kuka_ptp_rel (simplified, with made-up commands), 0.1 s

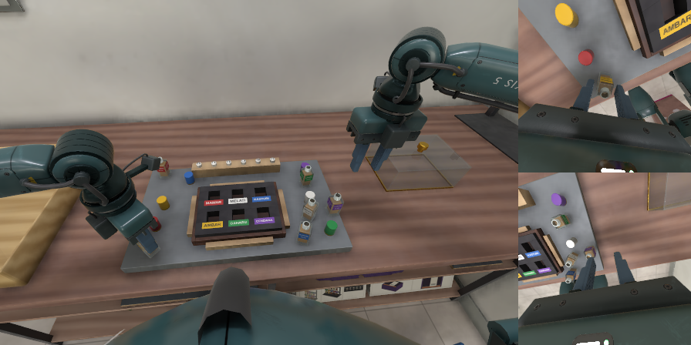R joints 99 59 -93 111 -84 93 -128, 425 -262 160, 0 1 -100, -1 -100 -1, 34. L joints 86 55 -95 127 -96 85 -151, 350 194 73, -1 0 -100, -69 -73 1, 38. Torso joints 349. Base. Camera 110 -8 479, 70 -7 -71, -10 -99 0

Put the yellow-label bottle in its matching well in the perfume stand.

L: PTP_REL {A1 -0.05, A2 -0.09, A3 -0.04, A4 -0.01, A5 -0.08, A6 -0.04, A7 0.09}
